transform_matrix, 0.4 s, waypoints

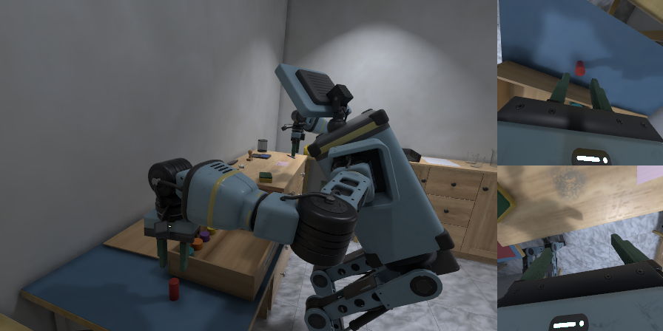R 357 -446 190, 0 0 -100, 0 -100 0, 110. L 453 568 96, 1 0 -100, 98 18 1, 39. Base. Camera 141 978 462, 32 -91 -25, -94 -34 5
right matrix: 1.000 -0.001 0.000 0.357 -0.001 -1.000 0.000 -0.446 0.000 0.000 -1.000 0.190; gripper: 0.110
left matrix: -0.178 0.984 0.010 0.453 0.984 0.178 -0.004 0.568 -0.006 0.009 -1.000 0.096; gripper: 0.039
base: 0.000 0.000 0.000

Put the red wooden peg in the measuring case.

left matrix: -0.178 0.984 0.009 0.451 0.984 0.178 -0.006 0.571 -0.007 0.008 -1.000 0.045
